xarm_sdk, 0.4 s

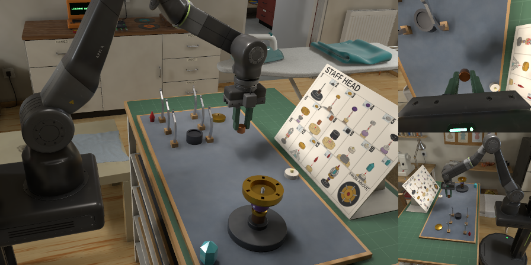R 590 1 995, 0 0 -100, 100 0 0, 25. Base. Camera 146 -908 1539, 28 82 -50, 95 -30 4
arm.set_servo_cartesian([590.0, 1.5, 994.9, 179.9, 0.0, 90.3])
arm.set_gripper_position(192)
base.move(0.0, 0.0, 0.0)

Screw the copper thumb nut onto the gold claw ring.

arm.set_servo_cartesian([566.5, -96.0, 1016.9, 180.2, 0.1, 107.0])
arm.set_gripper_position(2)
base.move(0.0, -0.2, 0.0)
